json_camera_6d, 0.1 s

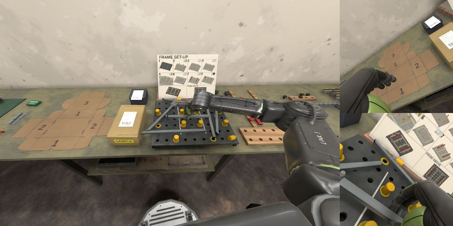R 106 16 662, 0 70 71, -3 -71 70, 10, tips 15 35 124, 24 60 125, 6 60 125, -10 42 56, -22 42 51. L -473 64 234, 0 71 71, 18 70 -70, 96, tips 15 12 123, 21 -106 124, 4 -106 125, -13 -107 122, -28 -104 102. Base. Head -10 45. Camera 1390, 0 -71 -71
{"right": {"position": [0.106, 0.016, 0.662], "rotation": [-1.000, 0.023, -0.021, -0.031, -0.710, 0.704], "gripper": 0.010, "thumb": [0.015, 0.035, 0.124], "index": [0.024, 0.060, 0.125], "middle": [0.006, 0.060, 0.125], "ring": [-0.010, 0.042, 0.056], "little": [-0.022, 0.042, 0.051]}, "left": {"position": [-0.473, 0.064, 0.234], "rotation": [0.984, -0.123, 0.125, 0.176, 0.695, -0.697], "gripper": 0.096, "thumb": [0.015, 0.012, 0.123], "index": [0.021, -0.106, 0.124], "middle": [0.004, -0.106, 0.125], "ring": [-0.013, -0.107, 0.122], "little": [-0.028, -0.104, 0.102]}, "base": [0.000, 0.000, 0.000], "head": [-0.176, 0.784]}

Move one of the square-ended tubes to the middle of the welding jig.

{"right": {"position": [0.107, 0.021, 0.665], "rotation": [-0.999, 0.025, -0.022, -0.033, -0.709, 0.704], "gripper": 0.000, "thumb": [0.016, 0.052, 0.119], "index": [0.023, 0.053, 0.123], "middle": [0.006, 0.052, 0.122], "ring": [-0.010, 0.042, 0.057], "little": [-0.021, 0.042, 0.051]}, "left": {"position": [-0.473, 0.064, 0.234], "rotation": [0.984, -0.123, 0.126, 0.176, 0.696, -0.696], "gripper": 0.096, "thumb": [0.015, 0.012, 0.123], "index": [0.021, -0.106, 0.124], "middle": [0.004, -0.106, 0.125], "ring": [-0.013, -0.107, 0.122], "little": [-0.028, -0.104, 0.102]}, "base": [0.000, 0.000, 0.000], "head": [-0.175, 0.784]}
